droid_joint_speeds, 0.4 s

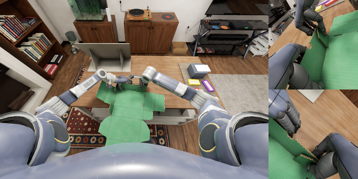R joints 29 51 -87 87 35 -76 57, 466 -56 862, -26 4 -97, 97 4 -26, 3, tips 16 27 124, 21 46 124, 5 45 124, -12 47 120, -27 49 110. L joints 44 50 -90 69 101 -51 -57, 475 64 846, -10 -27 -96, -39 90 -21, 60, tips 13 -9 124, 20 -84 125, 4 -84 125, -12 -85 122, -27 -87 110. Torso joints 635. Base. Head 0 60. Camera 74 0 1483, 51 0 -86, 0 -100 0

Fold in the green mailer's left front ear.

[-0.01, 0.08, 0.01, -0.13, 0.15, 0.12, -0.22, 1.00, 0.000, 0.000, 0.000, 0.000, 0.000, 0.000, 0.000, 0.000, 0.000, 0.000, 0.000, 0.000, 0.000, 0.000, 0.000, -0.01, -0.01, -0.01, 0.03, -0.07, 0.11, 0.14, 0.31, 0.002, 0.001, 0.000, 0.000, 0.000, 0.000, 0.000, 0.000, 0.000, 0.000, 0.000, 0.000, 0.000, 0.000, 0.000, 0.001, 0.000, 0.000, 0.002, 0.00, 0.00]
